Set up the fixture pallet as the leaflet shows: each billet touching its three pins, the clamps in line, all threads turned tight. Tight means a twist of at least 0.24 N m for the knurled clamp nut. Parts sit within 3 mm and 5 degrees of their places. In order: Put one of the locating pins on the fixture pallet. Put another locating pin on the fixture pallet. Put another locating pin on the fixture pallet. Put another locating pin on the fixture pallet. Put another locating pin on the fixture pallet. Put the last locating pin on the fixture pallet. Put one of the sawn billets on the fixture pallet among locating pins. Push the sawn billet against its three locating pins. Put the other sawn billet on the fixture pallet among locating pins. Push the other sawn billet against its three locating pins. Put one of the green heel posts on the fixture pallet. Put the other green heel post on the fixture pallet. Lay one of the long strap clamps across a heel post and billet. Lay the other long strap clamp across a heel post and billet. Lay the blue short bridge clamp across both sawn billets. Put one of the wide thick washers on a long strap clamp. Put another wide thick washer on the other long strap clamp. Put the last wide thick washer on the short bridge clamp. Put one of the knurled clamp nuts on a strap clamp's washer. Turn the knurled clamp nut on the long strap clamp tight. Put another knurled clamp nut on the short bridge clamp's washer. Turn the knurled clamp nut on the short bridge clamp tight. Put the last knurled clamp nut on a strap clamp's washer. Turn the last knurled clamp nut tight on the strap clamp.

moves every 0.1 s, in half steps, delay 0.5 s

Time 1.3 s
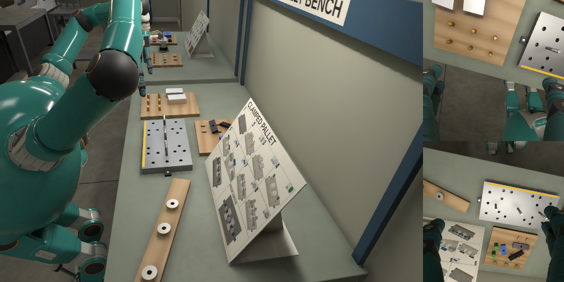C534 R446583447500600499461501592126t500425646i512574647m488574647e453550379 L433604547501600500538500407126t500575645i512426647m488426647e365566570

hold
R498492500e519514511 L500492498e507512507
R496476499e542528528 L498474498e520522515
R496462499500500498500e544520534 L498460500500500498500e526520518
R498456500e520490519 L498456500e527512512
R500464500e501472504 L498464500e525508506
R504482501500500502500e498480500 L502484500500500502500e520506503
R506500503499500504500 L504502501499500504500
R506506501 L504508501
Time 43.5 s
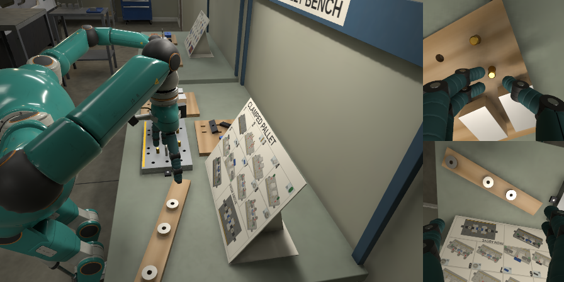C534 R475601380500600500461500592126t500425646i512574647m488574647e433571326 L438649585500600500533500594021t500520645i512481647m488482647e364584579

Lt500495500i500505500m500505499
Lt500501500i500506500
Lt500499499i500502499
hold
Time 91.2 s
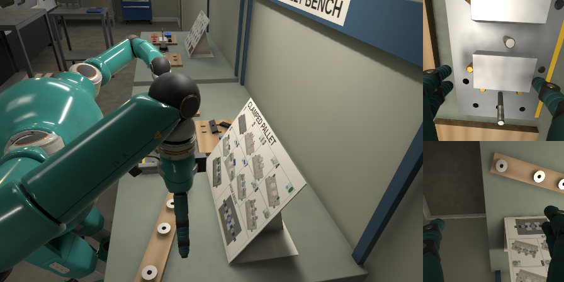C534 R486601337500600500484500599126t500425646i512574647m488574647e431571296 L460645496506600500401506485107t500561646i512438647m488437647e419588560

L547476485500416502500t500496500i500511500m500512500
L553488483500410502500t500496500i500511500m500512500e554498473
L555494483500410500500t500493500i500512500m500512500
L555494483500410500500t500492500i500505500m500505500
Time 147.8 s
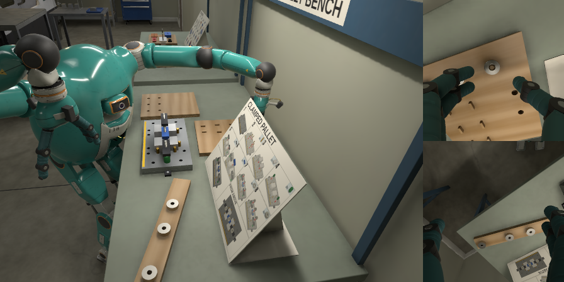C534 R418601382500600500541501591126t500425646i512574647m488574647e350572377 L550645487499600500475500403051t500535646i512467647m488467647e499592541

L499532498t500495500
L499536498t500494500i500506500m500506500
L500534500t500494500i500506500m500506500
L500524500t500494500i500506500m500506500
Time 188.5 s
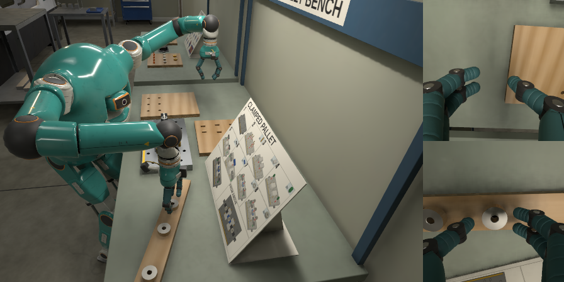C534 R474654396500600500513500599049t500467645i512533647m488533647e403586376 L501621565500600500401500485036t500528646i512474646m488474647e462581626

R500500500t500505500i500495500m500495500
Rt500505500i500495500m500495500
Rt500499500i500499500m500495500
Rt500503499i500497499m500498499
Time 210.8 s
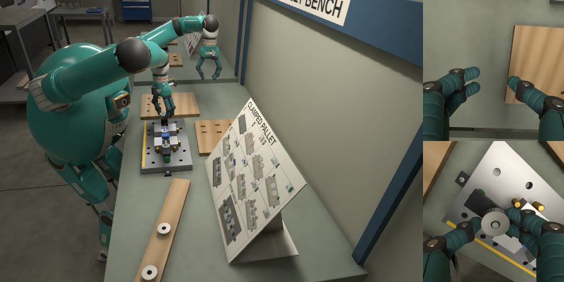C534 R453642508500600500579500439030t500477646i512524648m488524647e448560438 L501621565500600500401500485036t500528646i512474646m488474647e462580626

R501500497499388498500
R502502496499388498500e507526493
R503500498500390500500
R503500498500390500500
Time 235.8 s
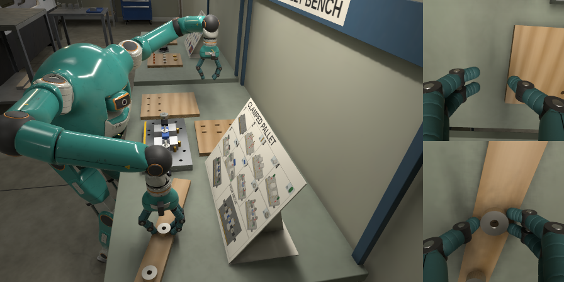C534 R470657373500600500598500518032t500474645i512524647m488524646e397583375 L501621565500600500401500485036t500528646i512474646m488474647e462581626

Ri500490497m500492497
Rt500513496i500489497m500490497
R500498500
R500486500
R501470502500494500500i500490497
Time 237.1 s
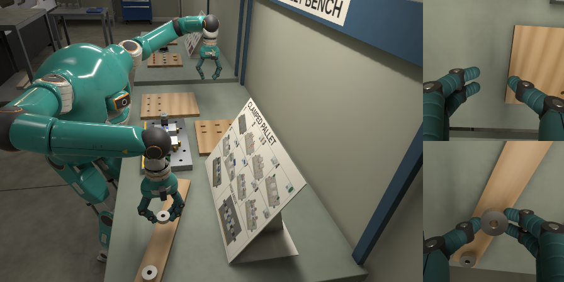C534 R470644376500600500591500542027t500477645i512521646m488521646e396580375 L501621565500600500401500485036t500528646i512474646m488474647e462581626

R489500608501412502500e529498508
R490500610503412501500e536494513
R490500610503414501500
R487500609500414500500
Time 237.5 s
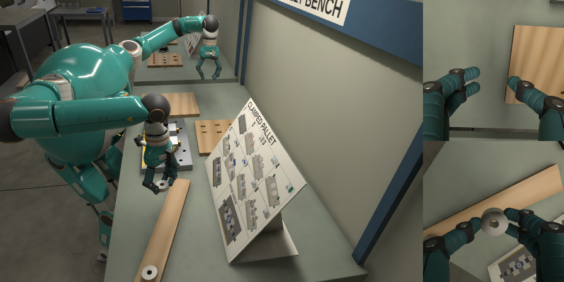C534 R468633395500600499547501588027t500477645i512521646m488521646e395576376 L501621565500600500401500485036t500528646i512474646m488474647e462581626

R488498611500412500500
R490500610501412502500
R488500611503412501500e565494537
R487498609502414499500
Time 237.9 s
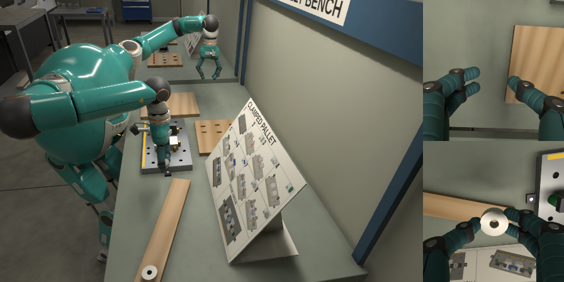C534 R465633418500600500483500599027t500477645i512521646m488521646e401575378 L501621565500600500401500485036t500528646i512474646m488474647e462581626

R488498611500412500500
R490502610500412500500
R490502610502412499500e573504565
R487504604503416501500e566502569
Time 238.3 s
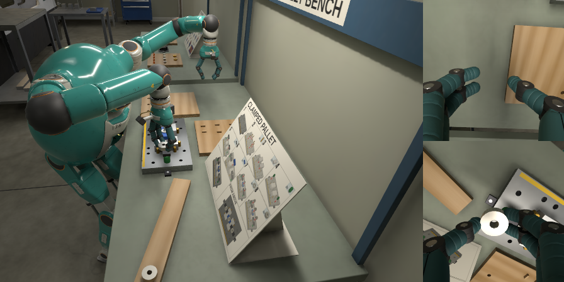C534 R463633441500600499426500568027t500477645i512521646m488521646e414575384 L501621565500600500401500485036t500528646i512474646m488474647e462581626

R489510589501428502500
R493514565500446500500
R496510535502470499500
R499502510502490499500
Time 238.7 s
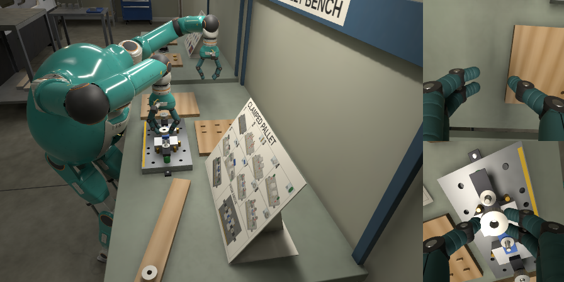C534 R460633468500600500400500501027t500477645i512521646m488521646e433575398 L501621565500600500401500485036t500528646i512474646m488474647e462581626

hold
hold
R500500500
R497504499
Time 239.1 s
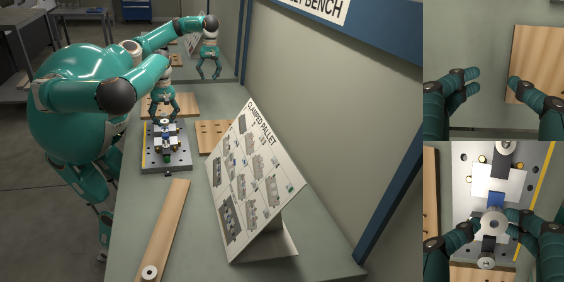C534 R458635482500600499408499461027t500477645i512521646m488521646e442576409 L501621565500600500401500485036t500528646i512474646m488474647e462581626

R497508499
R499512498
R500512500
R500510500
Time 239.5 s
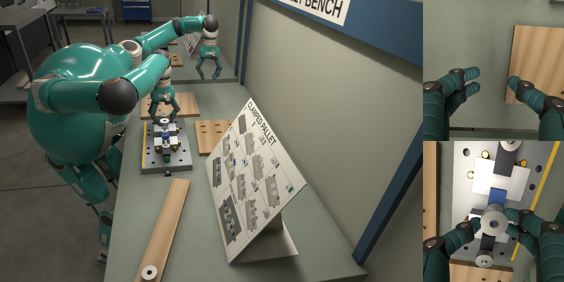C534 R458636482500600500408500460027t500477645i512521646m488521646e443577409 L501621565500600500401500485036t500528646i512474646m488474647e462581626

R500510500
R500510500
R500510500
R500510500
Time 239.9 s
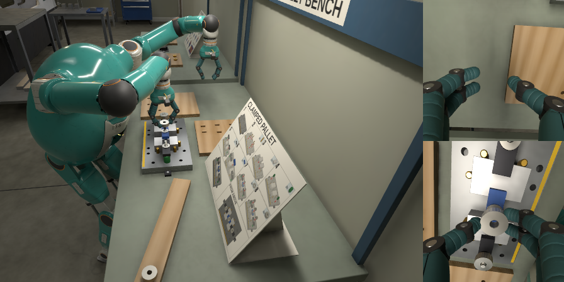C534 R458638482500600500408500460027t500477645i512521646m488521646e443578409 L501621565500600500401500485036t500528646i512474646m488474647e462581626

R500510500
R500510500
hold
R500500500
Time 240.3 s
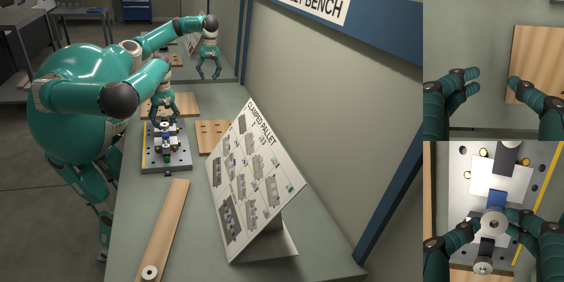C534 R458640482500600500408500460027t500477645i512521646m488521646e443579409 L501621565500600500401500485036t500528646i512474646m488474647e462581626

hold
hold
hold
hold
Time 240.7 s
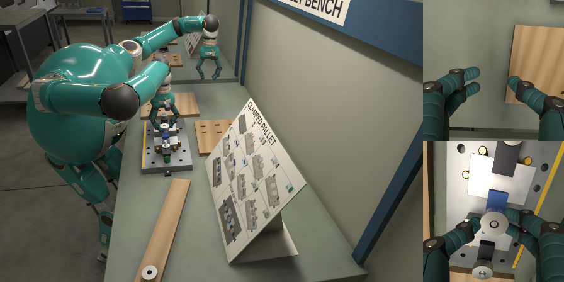C534 R458642482500600500408500460027t500477645i512521646m488521646e444580409 L501621565500600500401500485036t500528646i512474646m488474647e462581626

hold
R499500498500504500500
R499500498500522500500t500518493i500487496m500487496
R501500497500548500500t500519493i500486496m500486496
R501500497500578500500t500520492
R501500497498602501500e497480502
R501500497498614501500
R500500496500616500500
R500500496500618500500e493484497
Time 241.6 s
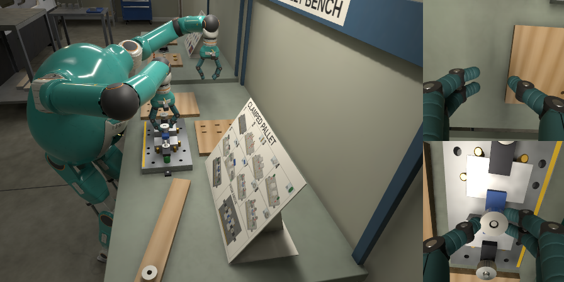C534 R458642482500600500404500471027t500477645i512521646m488521646e444580409 L501621565500600500401500485036t500528646i512474646m488474647e462581626

R500500496500618500500
R498500497500616500500e493478500
R498500497500616500500i500485495m500485495
R498500497500616500500e494476506
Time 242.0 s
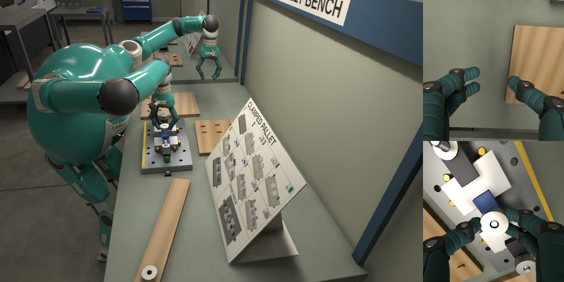C534 R458642482500600499410500544027t500477645i512521647m488521646e443577410 L501621565500600500401500485036t500528646i512474646m488474647e462581626

R498500497500616500500
R496500498500616500500
R497500499500616500500e493476504
R497500499501618502500
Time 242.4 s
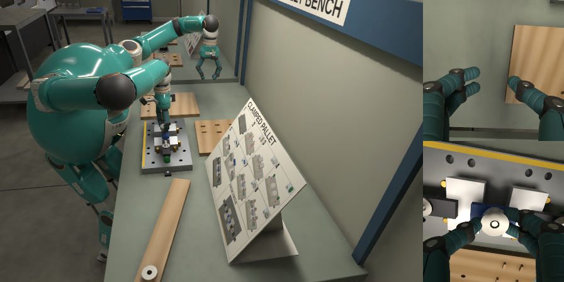C534 R458642482500600500485500599026t500478645i512521647m488522647e442573410 L501621565500600500401500485036t500528646i512474646m488474647e462580626

R497500499499616503500
R497500499498616501500e495474510
R497500499500616500500
R498500501500616500500
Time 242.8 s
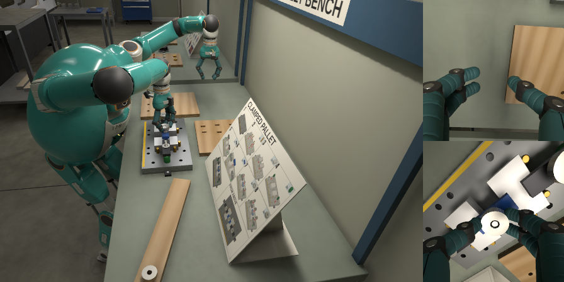C534 R458642482500600500556500583026t500478645i512521647m488522647e441570410 L501621565500600500401500485036t500528646i512474646m488474647e462581626

R500500500501616502500e493474511
R500500500501616502500
R500500500500608500500
R500500500500568500500
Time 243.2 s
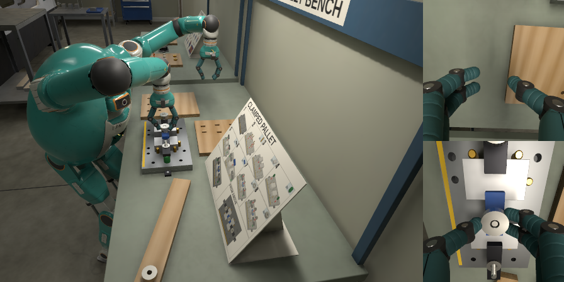C534 R457642482500600500600500501026t500478645i512521647m488522646e439563412 L501621565500600500401500485036t500528646i512474646m488474647e462581626

R499500498500526500500
hold
hold
R499500498500496500500t500514495i500488496m500489496
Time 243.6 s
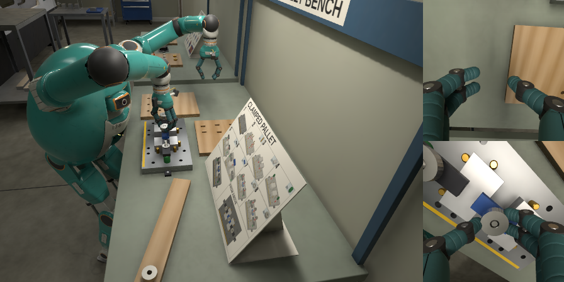C534 R457642482500600500574500433026t500478645i512521647m488521646e438559414 L501621565500600500401500485036t500528646i512474646m488474647e462581626

R499500498500492500500t500505499i500496499m500496499
R499500498501476502500t500499500i500501500m500501500
R499500498499454503500t500498500i500502500m500502500e502506496
R499502498500424500500t500498500i500503500m500503500
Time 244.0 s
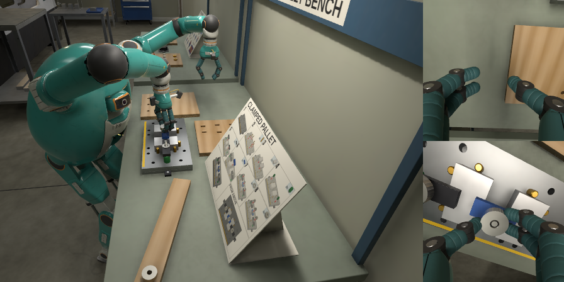C534 R457642482500600500559500419026t500478645i512521647m488521646e438558415 L501621565500600500401500485036t500528646i512474646m488474647e462581626

R499500498500400500500t500497500i500503500m500504500
R499500498500392500500t500498500i500503500e505522490
R502500499500390500500
R502500499500388500500i500502500
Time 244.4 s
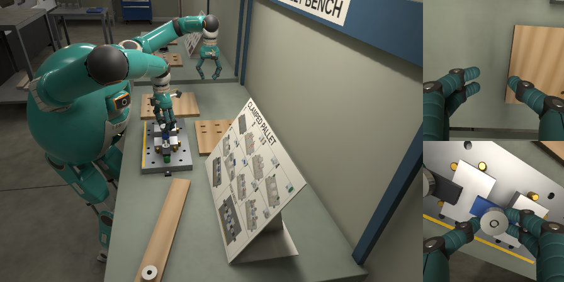C534 R457642482500600500568500427030t500476645i512523647m488522646e438558415 L501621565500600500401500485036t500528646i512474646m488474647e462581626

R502500499500388500500t500499500m500501500e504518491
R502500499499388498500
R500500500499388498500
R500500500500390500500
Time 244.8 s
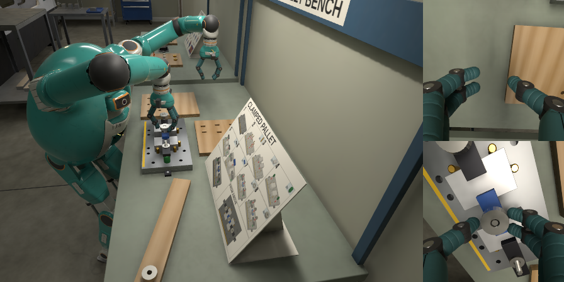C534 R457642481500600500600500501037t500473645i512527647m488526646e439563412 L501621565500600500401500485036t500528646i512474646m488474647e462580626

R502502499500390500500e504518495
R503500501500388500500
R503500501500388500500
R500500500500390500500e504520495
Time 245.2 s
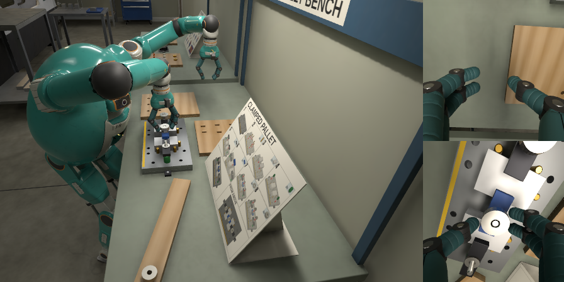C534 R457642481500600500574500567038t500472645i512528647m488527647e440567411 L501621565500600500401500485036t500528646i512474646m488474647e462581626

R500500500500390500500
R501500502499388498500e504512500
R501502502500388500500
R501500502500388500500
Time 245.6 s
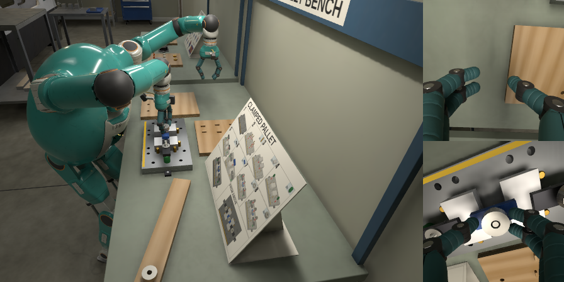C534 R458642481500600500501500600039t500472645i512528647m488527647e441571410 L501621565500600500401500485036t500528646i512474646m488474647e462581626

R501498502499388498500e504516500
R498502501499388498500
R499500503500388500500e503508501
R499502503500388500500
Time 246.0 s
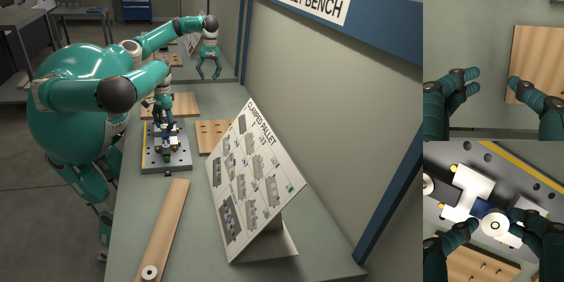C534 R458642481500600500428500570039t500472645i512528647m488527647e442575409 L501622565500600500401500485036t500528646i512474646m488474647e462581626

R499498503500398500500
R498500501500434500500
R500500500500476500500
hold
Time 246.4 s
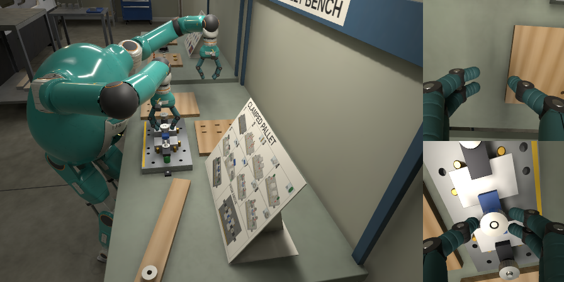C534 R458642482500600500400500494039t500472645i512528647m488527647e443579409 L501621565500600500401500485036t500528646i512474646m488474647e462580626

R500500500
Rt500504500i500495499m500496500
Rt500505500i500494499m500495500
Rt500505500i500494500m500495500
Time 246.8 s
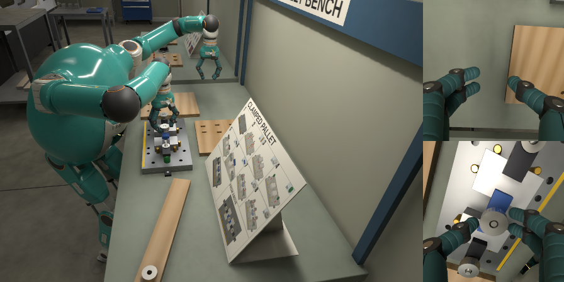C534 R458642482500600500421500439039t500472645i512528647m488527647e444582409 L501621565500600500401500485036t500528646i512474646m488474647e462581626

Rt500502500i500495500m500495500
Rt500499500i500501500m500495500
Ri500501500m500498500
Rt500508497i500494498m500496498
Rt500515495i500488497m500492497
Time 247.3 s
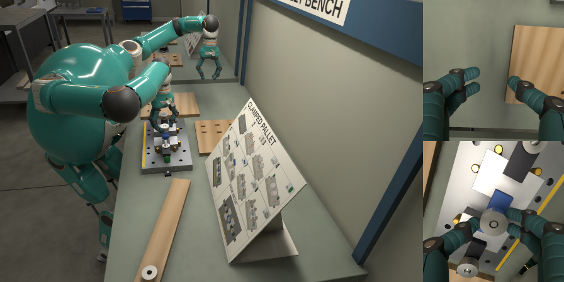C534 R458642482500600500421500439031t500475646i512523647m488523647e444582409 L501621565500600500401500485036t500528646i512474646m488474647e462581626

R500500500500508500500t500510497i500492498m500495498
R502500499500548500500t500511497i500492498m500493498
R502500499500590500500t500513496i500490497m500491497e497484502
R501500497500612500500t500514496i500489497
R501500497500616500500m500490497
R501500497500616500500t500515495i500488496m500489496e494480499
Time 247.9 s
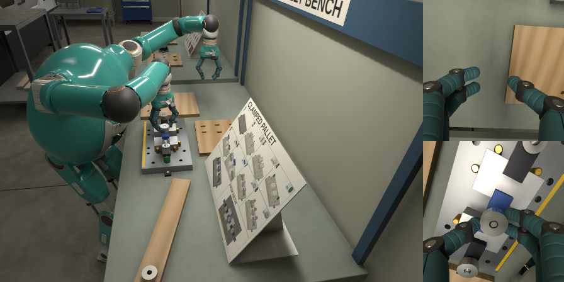C534 R458642482500600500421500439027t500477645i512522646m488521646e444582409 L501621565500600500401500485036t500528646i512474646m488474647e462581626

R501500497500616500500t500517494i500486496m500488496
R501500497500616500500t500518493i500485495m500486495
R498500497500618500500e495480503
R498500497500618500500i500484495
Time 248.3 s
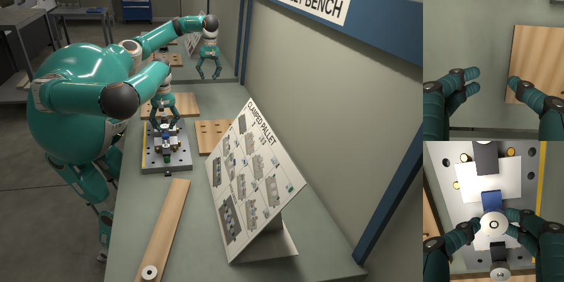C534 R458642482500600500400500500027t500477645i512522646m488521646e444580409 L501621565500600500401500485036t500528646i512474646m488474647e462580626

R498500497501618502500
R499500498501616502500e493478500
R499500498500616500500
R497500499500616500500
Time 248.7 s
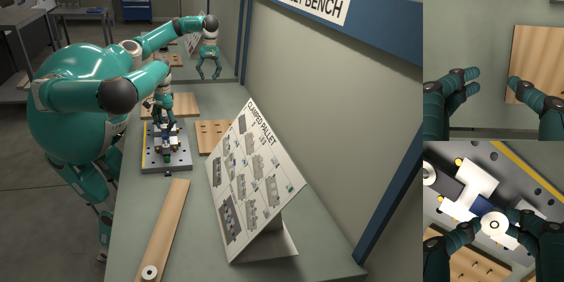C534 R458642482500600500443500582026t500478645i512522646m488521646e442575410 L501621565500600500401500485036t500528646i512474646m488474647e462581626

R497500499500618500500e496480505
R499500498501618502500
R499500498500616500500e493474507
R499500498500618500500
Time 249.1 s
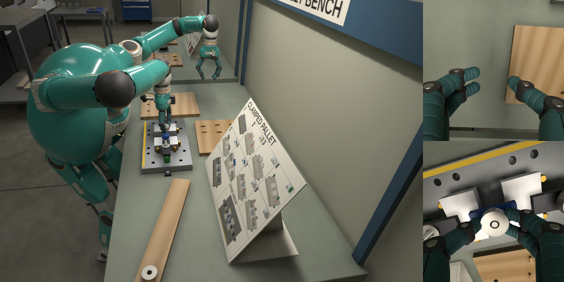C534 R458642482500600500525500597026t500478645i512522647m488521646e441571410 L501621565500600500401500485036t500528646i512474646m488474647e462580626

R500498500500618500500
R500498500501618502500e493474511
R500500500500616500500
R500500500500616500500
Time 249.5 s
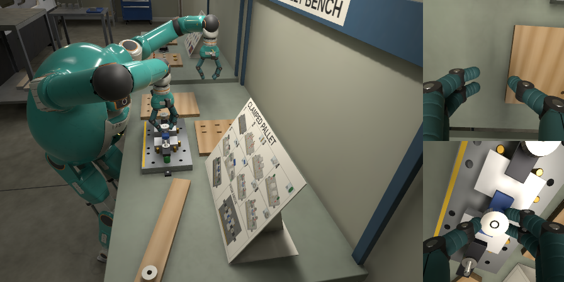C534 R458642482500600500585500553026t500478645i512522647m488520646e441568411 L501621565500600500401500485036t500528646i512474646m488474647e462580626

R500500500500608500500e494476513
R500498500500570500500
hold
R499500498500504500500
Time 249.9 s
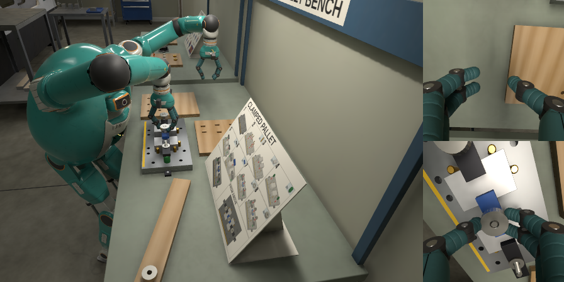C534 R457642482500600500592500460026t500478645i512522647m488520646e439561414 L501621565500600500401500485036t500528646i512474646m488474647e462581626

hold
hold
R500498500500498500500t500514495i500488496m500490497
R500498500500494500500t500505499i500496499m500496499
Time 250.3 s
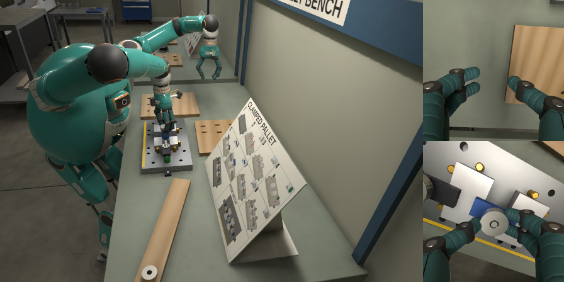C534 R457642482500600500560500420026t500478645i512522647m488520646e438558415 L501621565500600500401500485036t500528646i512474646m488474647e462580626

R499500498500476500500t500499500i500501500m500501500
R499500498500454500500t500498500i500502500m500502500
R499500498500424500500t500497500i500503500m500503500
R500500500500402500500t500497500i500503500m500504500e506522491
R502500499500392500500
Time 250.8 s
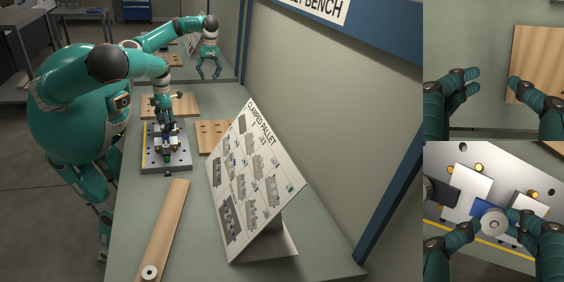C534 R457642482500600500560500420027t500477645i512522647m488520646e438558415 L501621565500600500401500485036t500528646i512474646m488474647e462581626

R502500499500390500500i500502500m500503500e504518491
R501500497498388501500t500499500
R500500500500388500500m500502500
R500500500500388500500t500499500e506520494
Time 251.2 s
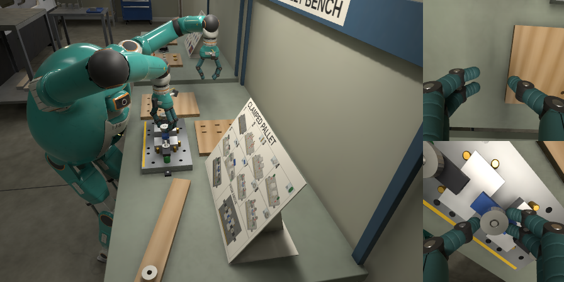C534 R457642482500600500588500452033t500474645i512525647m488523646e439560414 L501621565500600500401500485036t500528646i512474646m488474647e462580626

R502500499500390500500
R502500499500390500500
R500502500500388500500e505518497
R501500502499388498500
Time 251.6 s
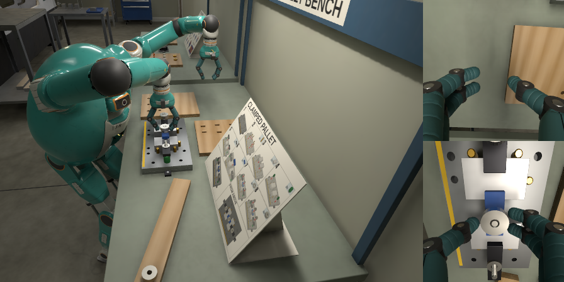C534 R457642481500600500595500531037t500472645i512527647m488526646e440565412 L501621565500600500401500485036t500528646i512474646m488474647e462581626

R501500502499388498500
R500500500500390500500
R502500499500390500500e503516498
R503500501500388500500
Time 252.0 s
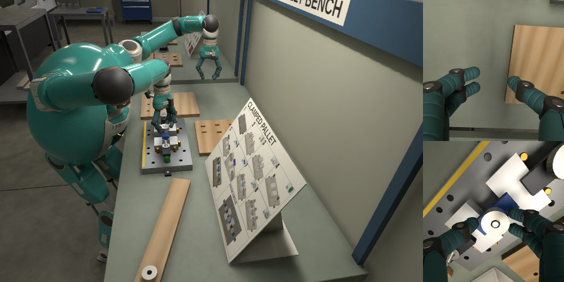C534 R458642481499600500532500595039t500472645i512527647m488527646e441571410 L501621565500600500401500485036t500528646i512474646m488474647e462581626

R501500502500388500500
R498502501500390500500e504516500
R499500503500390500500
R498500501499388498500
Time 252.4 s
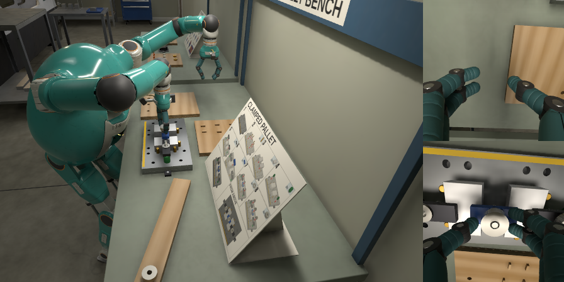C534 R458642481500600500462500593039t500472645i512527647m488527646e442574410 L501621565500600500401500485036t500528646i512474646m488474647e462581626

R500500500499388498500e503516498
R500500500500388500500
R499500503500396500500e503510501
R499500503500436500500
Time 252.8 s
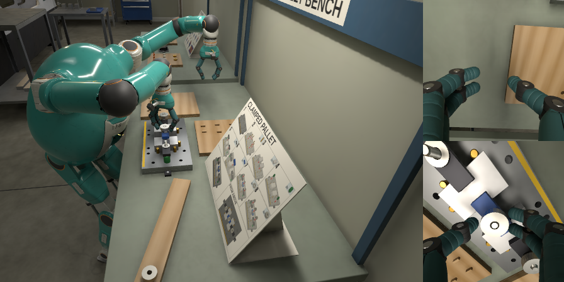C534 R458642482499600500406499535039t500472645i512527647m488527646e443578409 L501621565500600500401500485036t500528646i512474646m488474647e462581626

R500500500500476500500
hold
hold
Rt500504500i500495500m500496500
